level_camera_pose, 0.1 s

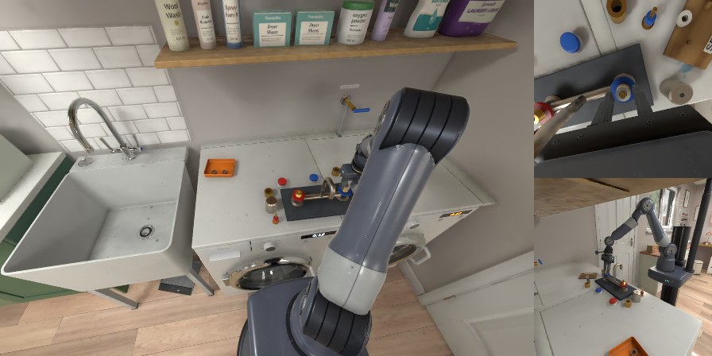R 325 622 517, -2 99 16, 99 0 12, 35. Camera 722, 0 75 67, 100 0 0
R581656379498599516599500512035

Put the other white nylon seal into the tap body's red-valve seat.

R582653380498599516599500512035
